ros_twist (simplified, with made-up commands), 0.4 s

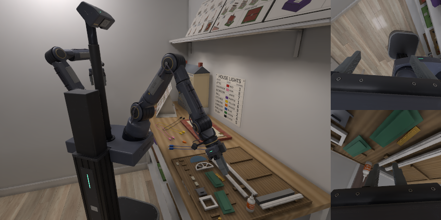R -111 -677 964, -27 -52 -81, 96 -15 -22, 29. L 321 310 1231, 0 0 -100, 0 -100 0, 110. Base. Camera -807 -672 1471, 89 34 -32, 34 -94 -3

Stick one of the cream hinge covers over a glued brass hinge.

right_twist: {linear: {x: -0.021, y: 0.084, z: -0.013}, angular: {x: 0.49, y: -0.05, z: 0.53}}
right_gripper: {position: 0.029}
left_twist: {linear: {x: 0.000, y: 0.000, z: 0.000}, angular: {x: 0.00, y: 0.00, z: 0.00}}
left_gripper: {position: 0.110}
cmd_vel: {linear: {x: 0.000, y: 0.000}, angular: {z: 0.000}}
